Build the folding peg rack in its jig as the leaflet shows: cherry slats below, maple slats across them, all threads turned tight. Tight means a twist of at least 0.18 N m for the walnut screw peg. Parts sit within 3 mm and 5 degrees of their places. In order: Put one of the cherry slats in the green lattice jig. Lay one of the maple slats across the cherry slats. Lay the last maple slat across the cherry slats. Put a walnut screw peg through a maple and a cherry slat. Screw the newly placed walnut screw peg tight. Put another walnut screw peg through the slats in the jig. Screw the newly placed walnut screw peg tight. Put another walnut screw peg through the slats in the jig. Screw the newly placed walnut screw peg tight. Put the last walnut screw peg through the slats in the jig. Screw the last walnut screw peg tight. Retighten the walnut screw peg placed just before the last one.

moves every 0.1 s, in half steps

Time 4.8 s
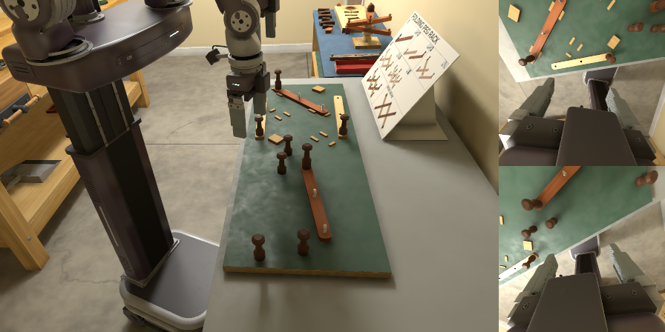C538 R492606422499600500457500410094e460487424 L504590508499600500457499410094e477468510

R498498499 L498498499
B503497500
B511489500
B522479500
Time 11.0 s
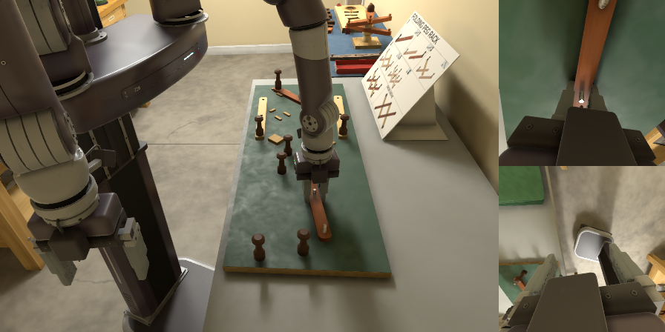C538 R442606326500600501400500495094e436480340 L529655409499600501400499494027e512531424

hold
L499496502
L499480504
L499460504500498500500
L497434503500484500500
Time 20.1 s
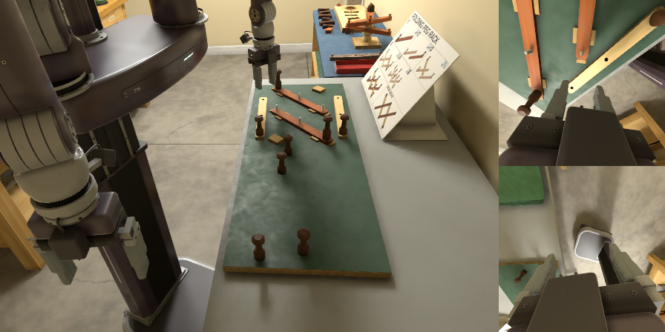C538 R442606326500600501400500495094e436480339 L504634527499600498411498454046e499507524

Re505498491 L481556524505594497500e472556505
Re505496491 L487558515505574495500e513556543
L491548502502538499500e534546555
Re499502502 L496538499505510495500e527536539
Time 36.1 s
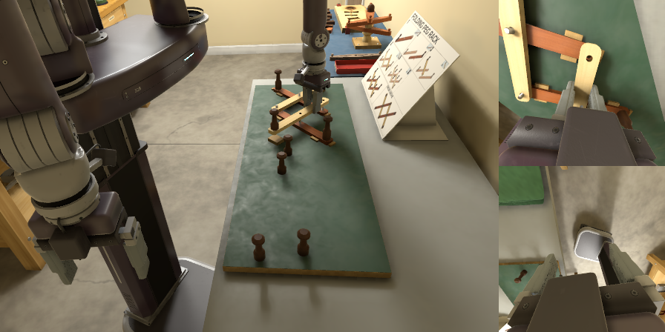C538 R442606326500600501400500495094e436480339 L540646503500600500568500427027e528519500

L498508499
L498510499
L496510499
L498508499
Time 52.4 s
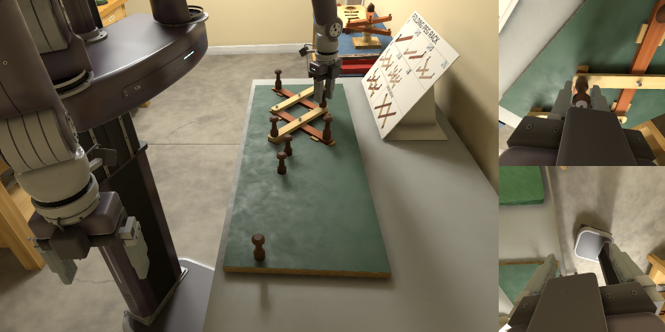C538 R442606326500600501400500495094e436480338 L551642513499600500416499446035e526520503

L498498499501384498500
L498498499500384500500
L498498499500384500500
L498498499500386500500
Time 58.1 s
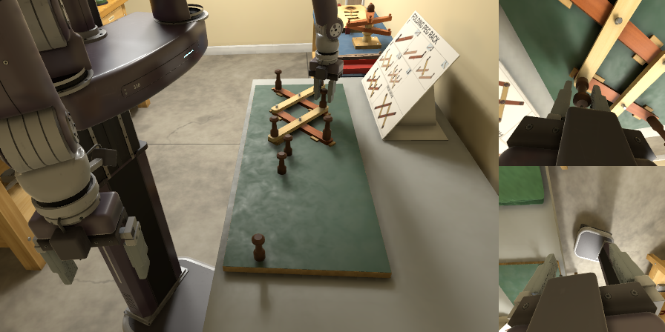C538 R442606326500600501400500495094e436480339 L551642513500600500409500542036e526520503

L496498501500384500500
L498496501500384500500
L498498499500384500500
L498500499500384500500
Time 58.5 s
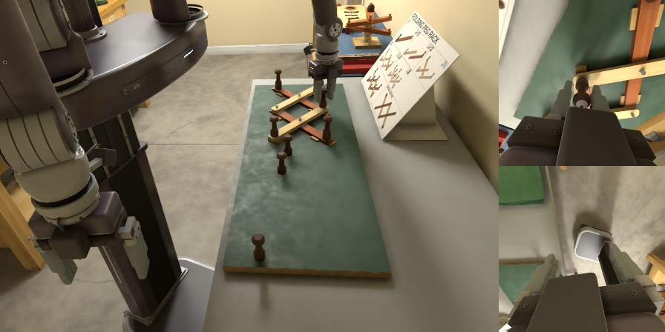C538 R442606326500600501400500495094e436480339 L551642513499600500406499466036e526520503

L498498499500384500500
L498498499500384500500
L498498499500386500500
L498498499500384500500
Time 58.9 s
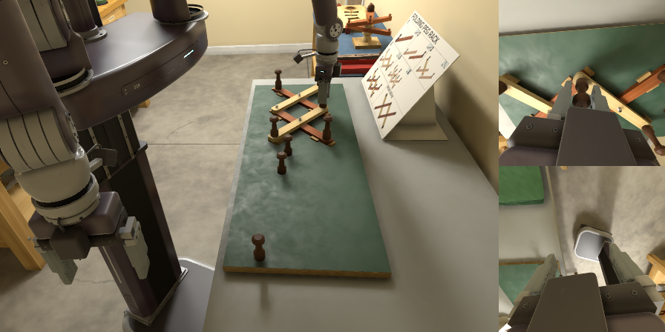C538 R442606326500600501400500495094e436480339 L551642513499600500477500403036e526520503

L498498499500384500500
L498498499500384500500
L498498501500384500500
L498498501501384498500
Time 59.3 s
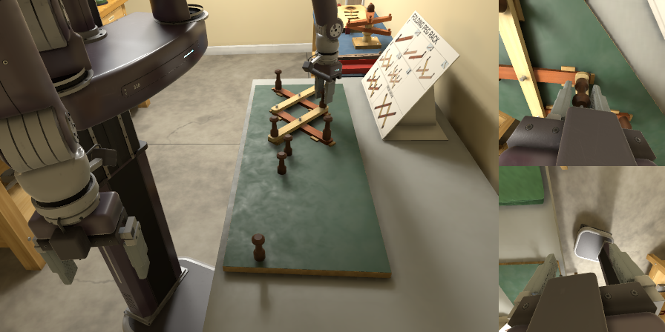C538 R442606326500600501400500495094e436480339 L551643513499600500562500421036e526521503

L498498499501384498500
L498498499500386500500
L498498499500386500500
L498498499500384500500
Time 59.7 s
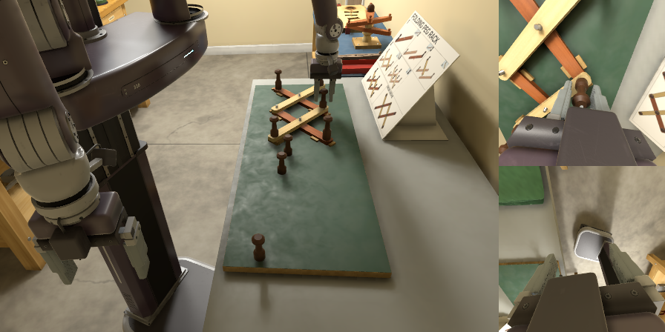C538 R442606326500600501400500495094e436480339 L551643513499600500599501486036e525521503

L498496499501384498500
L498498499501384498500
L498498499500384500500
L498498501500384500500
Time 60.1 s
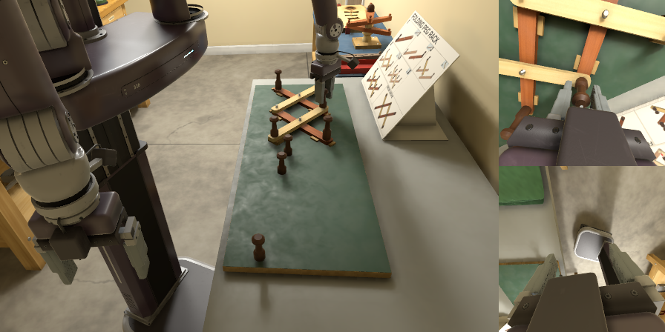C538 R442606326500600501400500495094e436480339 L551642513499600500565501576036e525521503

L498498501500384500500
L498498499500386500500
L498498499502392499500
L498498499502434499500
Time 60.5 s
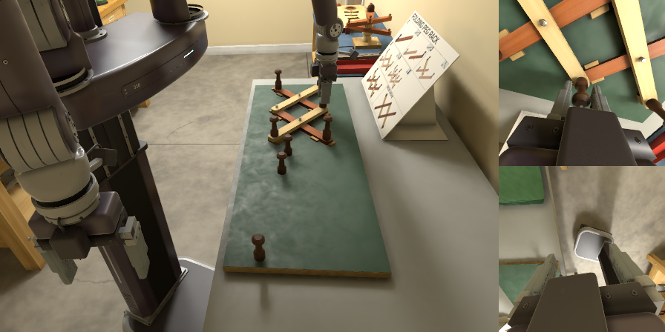C538 R442606326500600501400500495094e436480339 L551642513499600500490500599036e525521503

L498498499500478500500
L498498499
hold
L498498499500508500464
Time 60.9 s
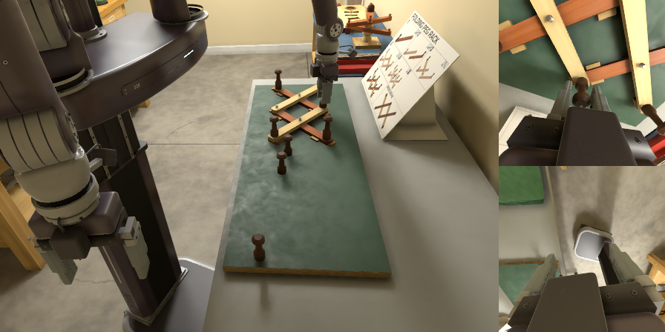C538 R442606326500600501400500495094e436480339 L551642513499600500486500599036e525521503

L498498499500550500500
L498498499500594500500
L498498501500612500500
L498498501500616500500
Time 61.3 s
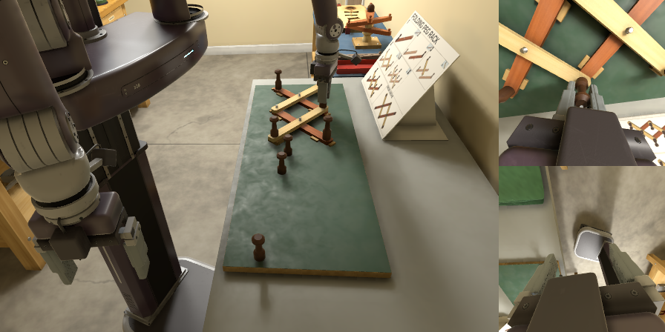C538 R442606326500600501400500495094e436480339 L551642513499600500553500585026e525521503

L498498501500616500500
L498498499500616500500
L498498499499616502500
L498498499499616502500
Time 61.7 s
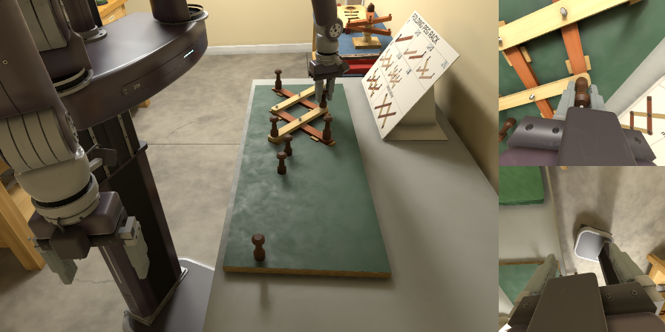C538 R442606326500600501400500495094e436480339 L551642513499600500597501524026e525521503

L498498499500616500500
L498498501500616500500
L498498501499616502500
L498498501499616502500
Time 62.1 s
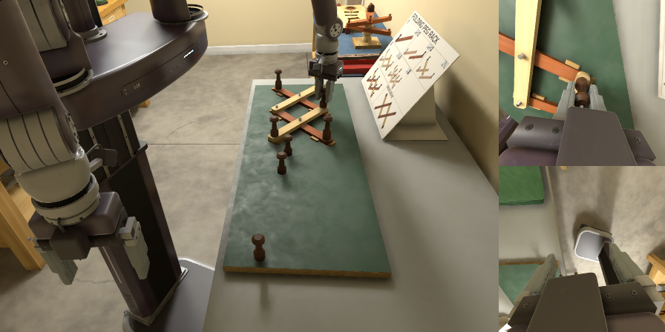C538 R442606326500600501400500495094e436480339 L551643513499600499580500440026e525521503

L498498499500616500500
L498498499502616501500
L498498499502616501500
L498498499500616500500
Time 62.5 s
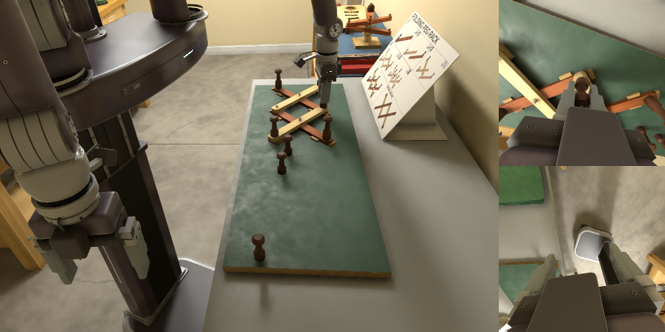C538 R442606326500600501400500495094e436480339 L551643513499600500493499400026e525521503

L498498499500616500500
L498498499502616501500
L498498499502616501500
L498498499500616500500
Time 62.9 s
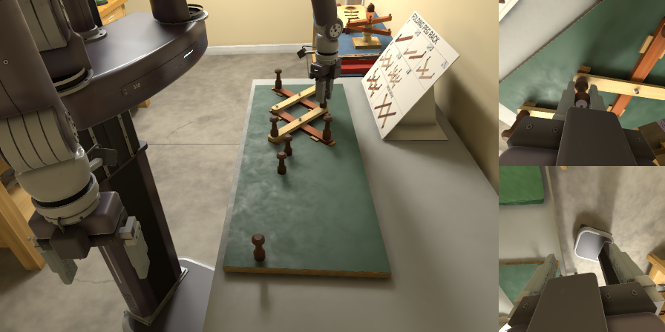C538 R442606326500600501400500495094e436480339 L551643513499600500418499442026e525521503

L498498499500616500500
L498498499500616500500
L498498499500616500500
L498498499500616500500
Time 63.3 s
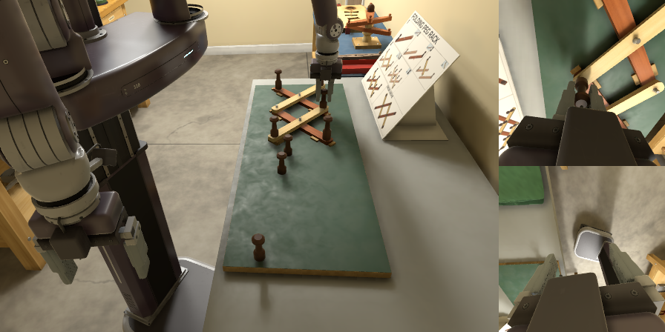C538 R442606326500600501400500495094e436480339 L551643513499600499404499527026e525521503

L496498499500616500500
L496498499500608500500
L496498499500566500500
L496498499500522500500
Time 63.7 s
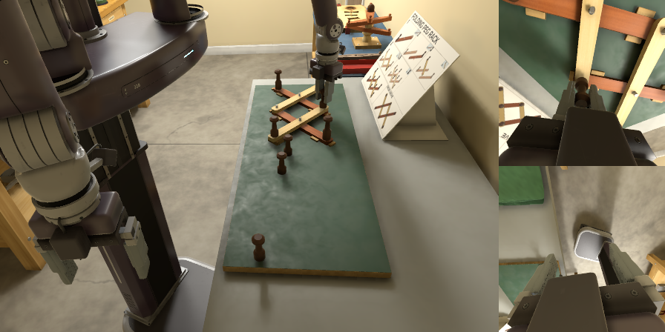C538 R442606326500600501400500495094e436480339 L551643513499600500438500578026e525521503

hold
hold
L498498499500450500510
L498498499500402500500
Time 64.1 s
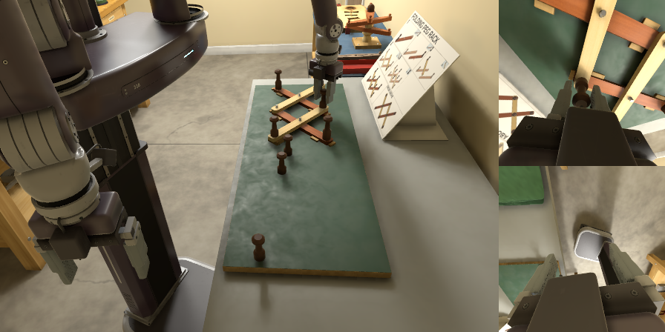C538 R442606326500600501400500495094e436480339 L551643513499600500420500560036e525521503

L498498499501386498500
L498498499501384498500
L498498499500384500500
L500498500500384500500
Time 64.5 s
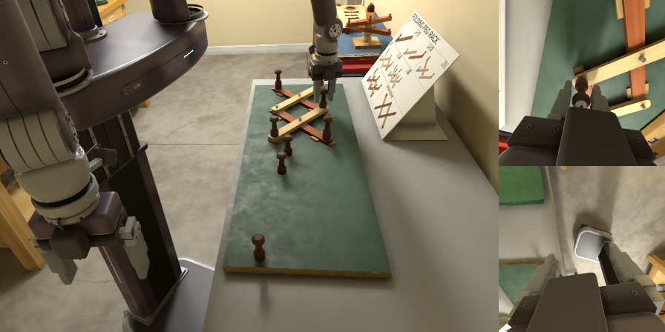C538 R442606326500600501400500495094e436480339 L551643513500600500403499476036e525521503

L498498499500384500500
L498498501500384500500
L498498501500384500500
L498498499500384500500
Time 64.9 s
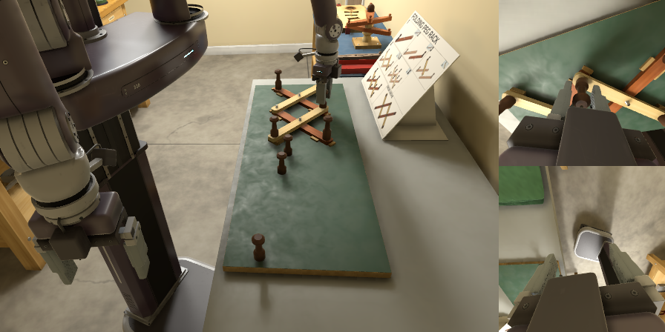C538 R442606326500600501400500495094e436480339 L551643513499600500447500415036e524521503

L498498499500384500500
L498498499500386500500
L498498499500386500500
L498498499500384500500
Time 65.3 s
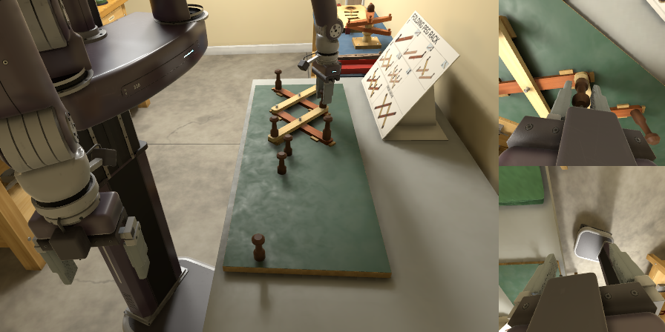C538 R442606326500600501400500495094e436480339 L551643513499600500542500409036e524521502

L498498499500384500500
L498498501501384498500
L498498501501384498500
L498496499500384500500
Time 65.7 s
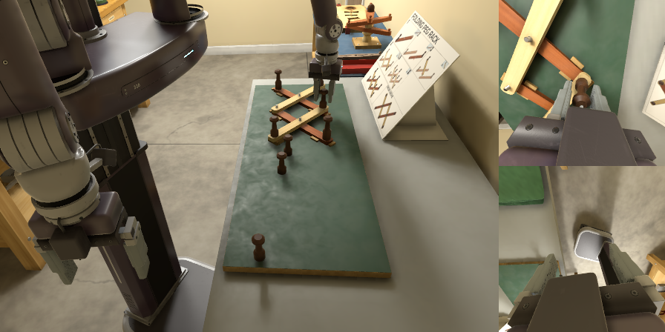C538 R442606326500600501400500495094e436480339 L551643513499600500594501465036e524521502

L498496499500384500500
L498498499501384498500
L498498499501384498500
L498498499500384500500
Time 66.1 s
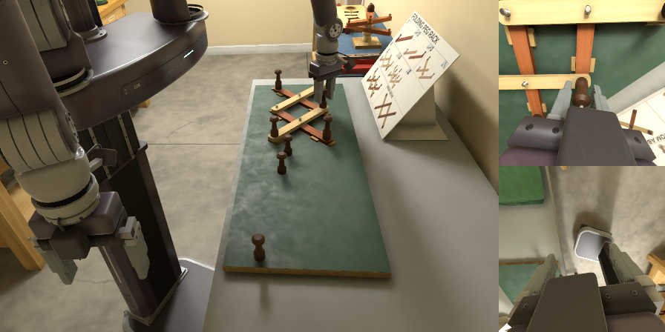C538 R442606326500600501400500495094e436480339 L551643513499600500580501560036e524521502

L498498499500386500500
L498500499500386500500
L498498501501384498500
L498498501502392499500
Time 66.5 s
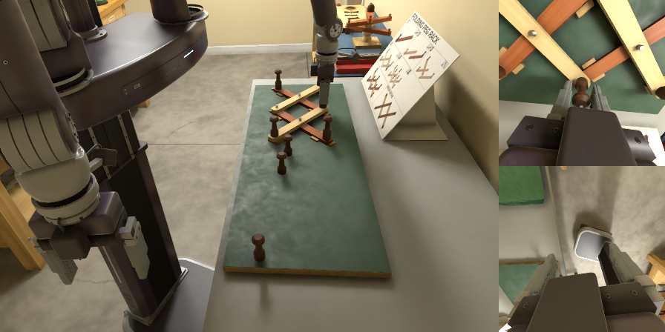C538 R442606326500600501400500495094e436480339 L551643513500600500505500600036e524521502

L498498499500434500500
L498498499500476500500
hold
hold
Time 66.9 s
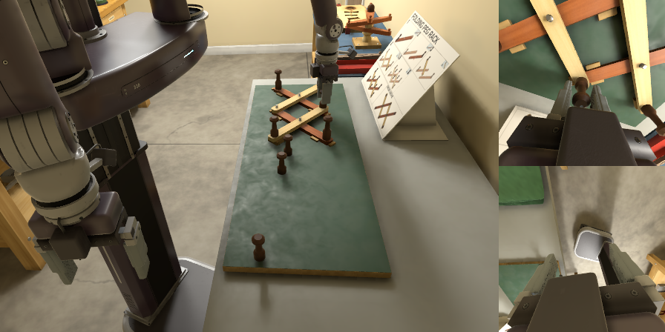C538 R442606326500600501400500495094e436480339 L551643513499600500485500599036e524521502

L496498499500550500464
L496498499500600500500
L498498499500616500500
L498498499499616502500
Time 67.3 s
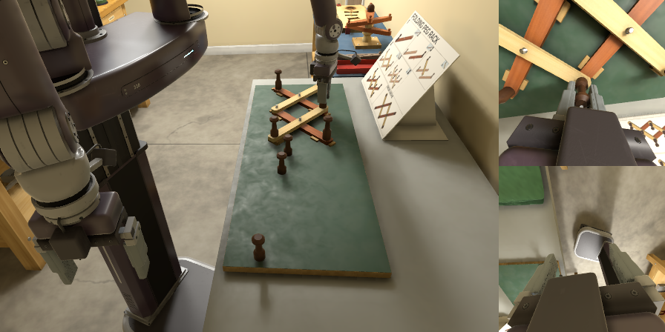C538 R442606326500600501400500495094e436480339 L551643513499600500553500585025e524521502

L498498499499616502500
L498498499500616500500
L498498499500616500500
L498498501499616502500
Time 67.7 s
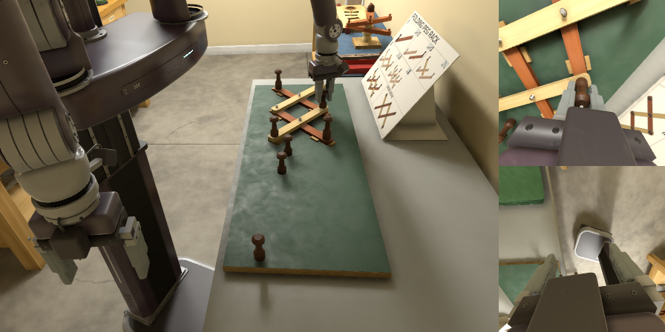C538 R442606326500600501400500495094e436480339 L551643513499600500599501513025e524521502

L498498501499616502500
L498498499500616500500
L498498499500614500500
L498498499499616502500
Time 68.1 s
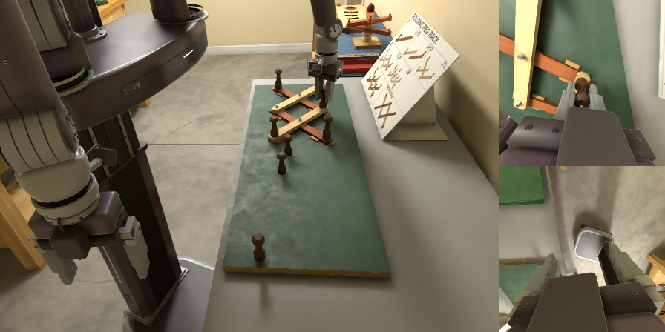C538 R442606326500600501400500495094e436480339 L551643513500600500573500432025e524521502

L498498499499616502500
L498498499500616500500
L498498501500616500500
L498498501502616501500
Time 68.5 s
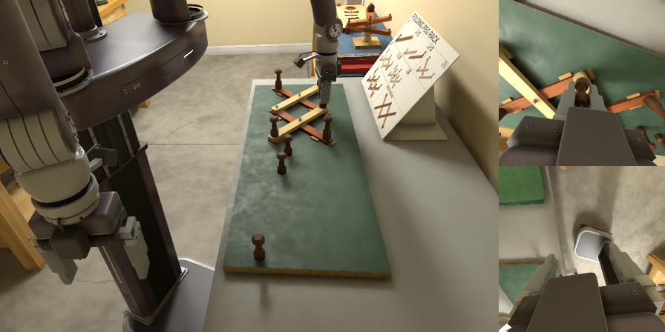C538 R442606326500600501400500495094e436480339 L551643513499600499493499400025e524522503

L498498499502616501500
L498498499502616501500
L498498499500616500500
L498498499500616500500
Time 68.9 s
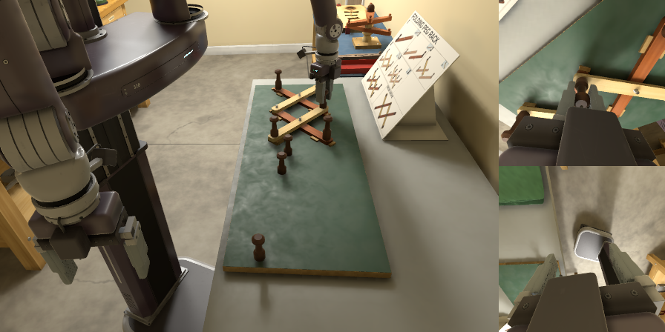C538 R442606326500600501400500495094e436480339 L551643513499600499418499442025e524522502

Re499500502 L498498499500616500500e508498502
L498498499500616500500
L498498499500616500500
L498498499500616500500
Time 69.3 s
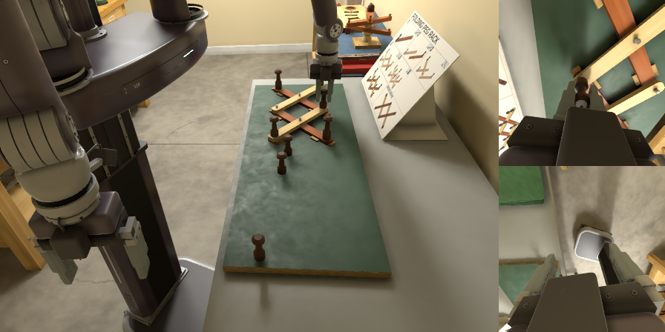C538 R442606326500600500400500495094e436480339 L551643513499600500401499516025e525521503

L498498499500616500500
L498498499500606500500
L498498499500566500500
L498498499500524500500
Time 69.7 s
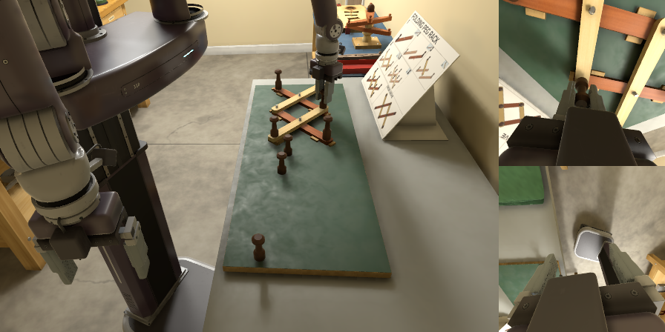C538 R442606326500600501400500495094e436480339 L551643513499600500438500578025e525521503

hold
hold
L498498499500450500510
L498498499500400500500
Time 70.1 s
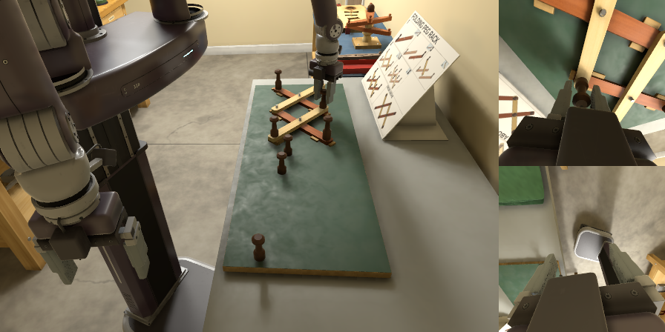C538 R442606326500600501400500495094e436480339 L551643513499600500428500569035e525521503

L496498499500384500500
L496498499500384500500
L498498501500384500500
L498498501502384501500
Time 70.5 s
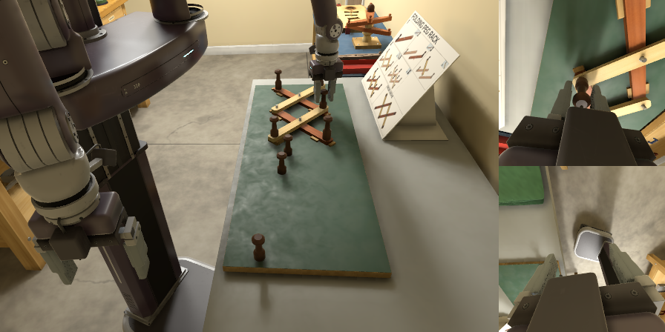C538 R442606326500600501400500495094e436480339 L551643513499600500403499476035e525521503

L496498499502384501500
L498498499500384500500
L498498499500384500500
L498498499500386500500
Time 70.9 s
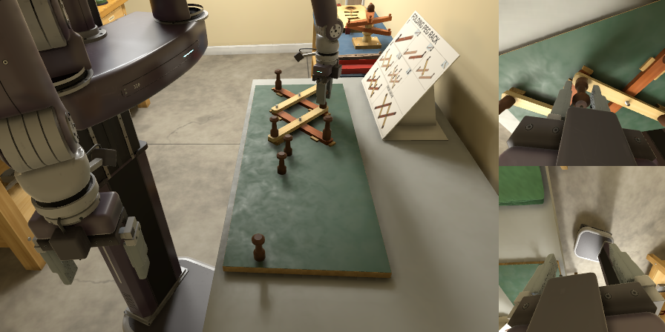C538 R442606326500600501400500495094e436480339 L551643513499600500457499410035e524521502

L498498499501386498500
L498498501501384498500
L498498499500384500500
L498498499500384500500
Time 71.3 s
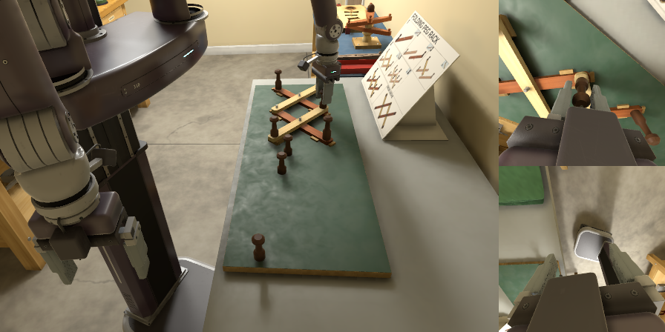C538 R442606326500600501400500495094e436480339 L551643513499600500543500410035e524522502

L498498499500384500500
L500498500501384498500
L498498501501384498500
L498498501500386500500
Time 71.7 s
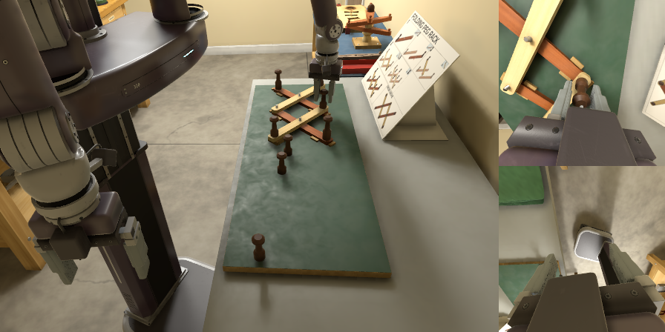C538 R442606326500600501400500495094e436480339 L551643513499600500594501465035e524522502

L498498499500386500500
L498498499501384498500
L498498499501384498500
L496498499500384500500
